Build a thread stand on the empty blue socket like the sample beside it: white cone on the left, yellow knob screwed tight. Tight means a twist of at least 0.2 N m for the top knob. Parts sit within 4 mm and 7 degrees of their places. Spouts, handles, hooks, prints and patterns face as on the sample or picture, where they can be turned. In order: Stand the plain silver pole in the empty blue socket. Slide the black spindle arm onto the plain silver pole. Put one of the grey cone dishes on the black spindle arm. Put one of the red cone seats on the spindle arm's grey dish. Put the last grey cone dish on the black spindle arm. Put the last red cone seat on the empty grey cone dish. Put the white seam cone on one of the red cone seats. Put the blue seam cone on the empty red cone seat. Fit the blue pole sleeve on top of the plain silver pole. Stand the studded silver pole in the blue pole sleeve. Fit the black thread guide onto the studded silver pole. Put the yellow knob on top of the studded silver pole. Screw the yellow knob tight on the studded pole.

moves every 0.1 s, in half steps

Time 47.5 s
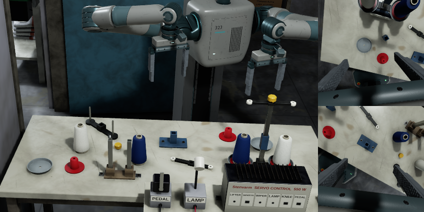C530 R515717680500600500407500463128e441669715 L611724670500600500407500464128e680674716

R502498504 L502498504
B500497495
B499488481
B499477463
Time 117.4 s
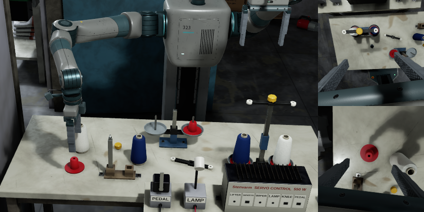C530 R428763632501600500503500600118e409686715 L594662640500600500400500493128e633630707

R489586494
R499566499
R501538501
hold
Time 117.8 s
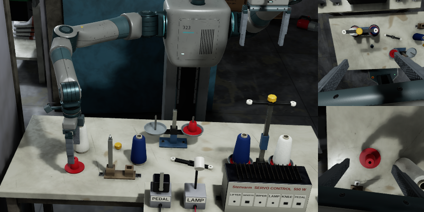C530 R426776631500600500503500600118e410691713 L594662640500600500400500493128e633630707

hold
hold
hold
R503512500500500500460
R503528500500500500460
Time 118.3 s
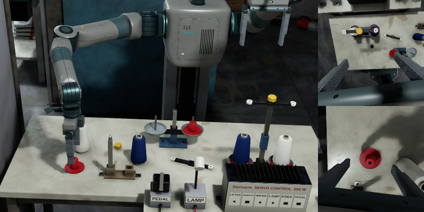C530 R426777630500600500503500600101e410692713 L594662640500600500400500493128e633630707

R501550499500500500465
R501560499
R500556497
R500544500
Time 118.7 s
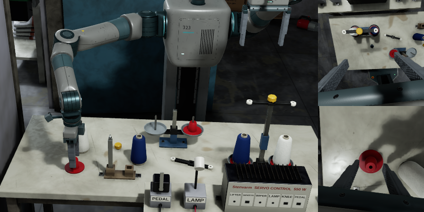C530 R426785630500600500503500600066e411696711 L594662640500600500400500493128e633630707

R501526501
hold
hold
hold
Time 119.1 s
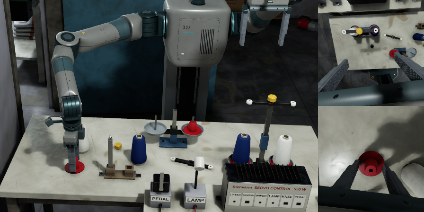C530 R426790630500600500503500600066e411698711 L594662640500600500400500493128e633630707

hold
R501496501500500500463
hold
hold
hold
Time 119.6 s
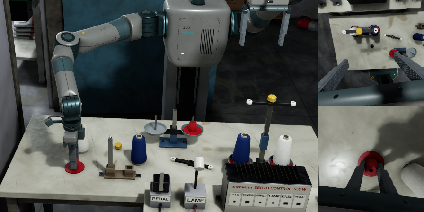C530 R426790630500600500503500600034e412698711 L594662640500600500400500493128e633630707

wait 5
R501496501
hold
hold
R504476504e506486495
R510454508
R529432517
R551424532
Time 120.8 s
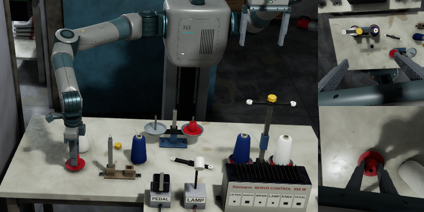C530 R427784630500600500503500600034e411694712 L594662640500600500400500493128e633630707

R577424546
R598428557
R609436564
R613440568
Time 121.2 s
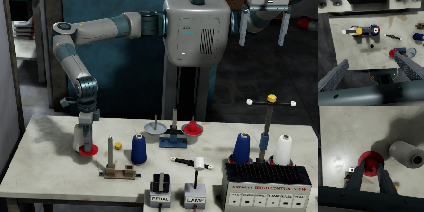C530 R442773638499600499503501600034e408689716 L594662640500600500400500493128e633630707

R616444568e506470497
R617444570e509466495
R617446570
R618444571
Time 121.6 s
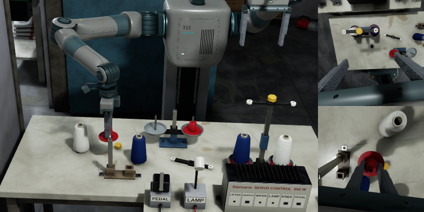C530 R461764650500600499503501600034e408683716 L594662640500600500400500493128e633630707

R617446570
R617444570
R617446570e540460464
R617446570
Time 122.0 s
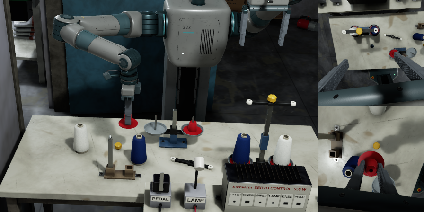C530 R480755661499600499503501600034e412678712 L594662640500600500400500493128e632630707

R618448568
R616454568
R603474560
R587496551
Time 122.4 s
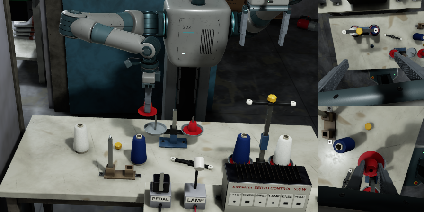C530 R499747672499600499503501600034e421671705 L594662640500600500400500493128e632630707

R556518533e540496467
R530532519
R510528508
hold
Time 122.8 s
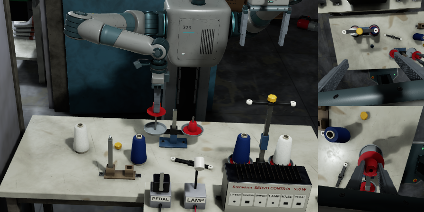C530 R506752676500600500503500600034e426671701 L594662640500600500400500493128e632630707

hold
hold
hold
R501500501
R501504501
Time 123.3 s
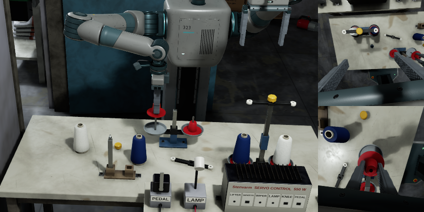C530 R506752676500600500503500600034e426672701 L594662640500600500400500493128e633630707

R503508500
R503512500
R501512501
R501512501
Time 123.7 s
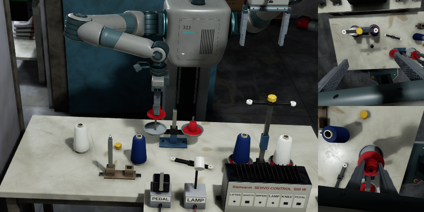C530 R506754676500600500503500600034e426673700 L594662640500600500400500493128e633630707

R500512503
R501512501
R501510501
hold
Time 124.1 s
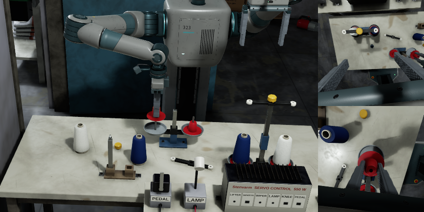C530 R506757676500600500503500600034e426674700 L594662640500600500400500493128e633630707

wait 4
R500498503
hold
hold
R500514503
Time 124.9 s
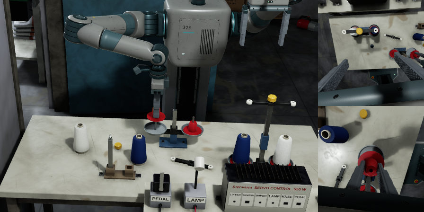C530 R505757676500600500503500600034e426675700 L594662640500600500400500493128e633630707

R500530503
R500548503
R501556501
R501556501e508530488
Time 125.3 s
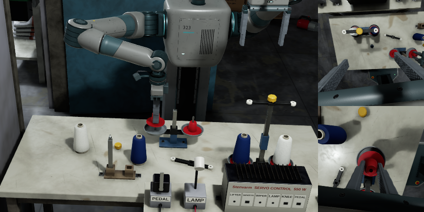C530 R505765676500600500503500600034e426679699 L594662640500600500400500493128e633630707

R501550501e505526490
R500540503e506520492
R500530503
R501518501
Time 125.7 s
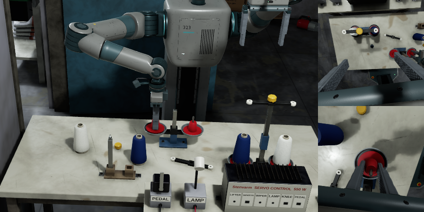C530 R505772676500600500503500600034e426682698 L594662640500600500400500493128e633630707

hold
hold
hold
hold
R501498501500500500520
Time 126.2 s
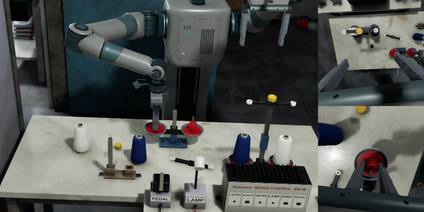C530 R505773676500600500503500600034e426683698 L594662640500600500400500493128e633630707

hold
hold
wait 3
R501478504500500500530
R500458503
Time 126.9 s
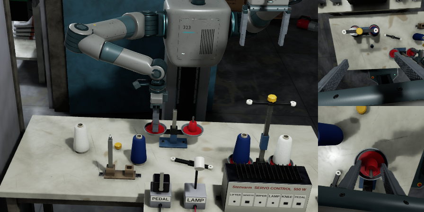C530 R505773676500600500503500600065e426683698 L594662640500600500400500493128e633630707

R500430503
R494416500
R478418496e485460525
R452430492
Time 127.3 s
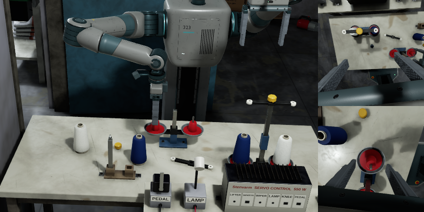C530 R504760675500600500503500600084e424677701 L594662640500600500400500493128e633630707

R421448485
R398460482
R381474478
R374482477e430518577
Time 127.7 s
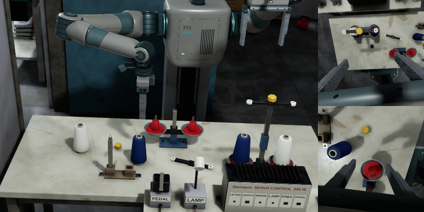C530 R489753672501600500503500600084e414676712 L594662640500600500400500493128e632630707

R371486477e440516573
R372486475
R372488478
R374488477
